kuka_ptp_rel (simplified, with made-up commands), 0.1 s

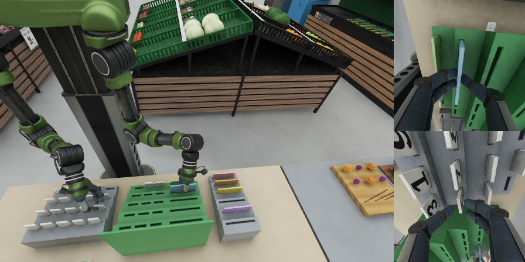R joints -49 -2 117 -28 -72 -128, 419 101 947, 15 26 -95, -99 2 -15, 18, tips 0 -18 146, 12 17 147, -12 17 147. L joints 54 -2 119 38 -95 141, 361 461 939, 2 -18 -98, 100 1 2, 2, tips 0 8 145, 12 -11 146, -12 -10 146. Torso joints 671. Base. Camera 763 442 1730, -68 11 -72, 10 99 5

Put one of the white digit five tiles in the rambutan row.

R: PTP_REL {A1 -0.01, A2 -0.15, A3 -0.59, A4 -0.14, A5 0.64, A6 0.37}
R: GRIP(6.1)
R: SET_thumb({thumb_x 0.0, thumb_y 0.9, thumb_z 0.0})
L: PTP_REL {A1 -0.27, A2 0.01, A3 -0.73, A4 -0.44, A5 0.45, A6 -0.19}
L: GRIP(0.0)
